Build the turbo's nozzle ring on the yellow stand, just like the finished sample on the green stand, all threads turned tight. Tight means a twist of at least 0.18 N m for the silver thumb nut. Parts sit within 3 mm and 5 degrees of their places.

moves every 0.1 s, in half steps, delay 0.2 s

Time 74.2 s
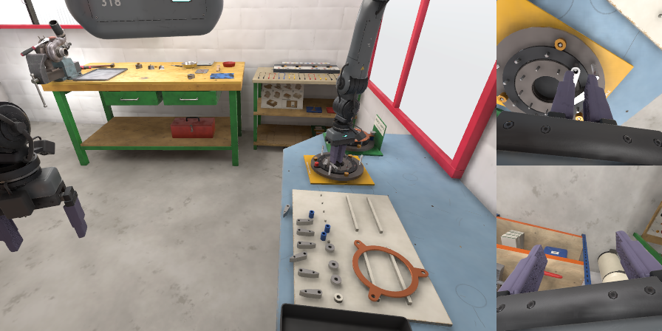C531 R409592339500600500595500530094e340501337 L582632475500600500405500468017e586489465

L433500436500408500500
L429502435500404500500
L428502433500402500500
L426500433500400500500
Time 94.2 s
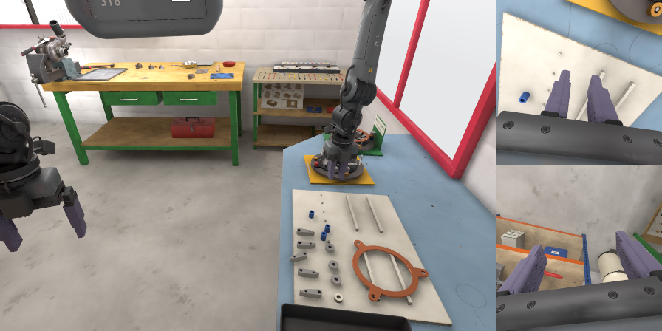C531 R409592339500600500595500530094e340501337 L572631442500600500600500497026e587489463

L434502416500598500500
L434502416500598500500e495552466
L434502416500598500500e493554457
L436506417500596500500
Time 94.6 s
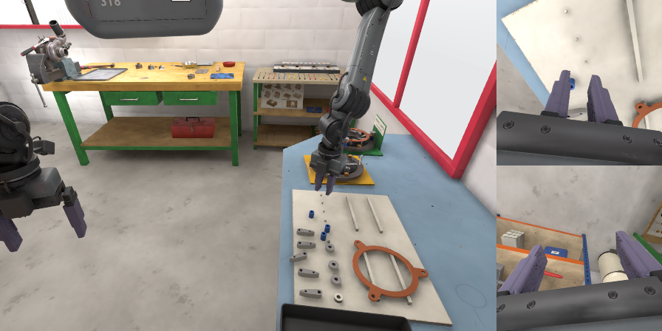C531 R409592339500600500595500530094e340501337 L555631421500600500563500423026e585501457

L439516425502590500500
L447530436500576500500
L459538448500560500500
L472538466500542500500
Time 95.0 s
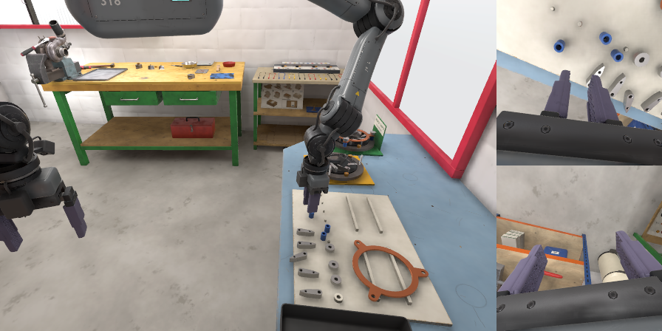C531 R409592339500600500595500530094e340501337 L543634406500600500507500400026e583511449

L484532478500524500500
L495522493500510500500
L498512498
L500506502
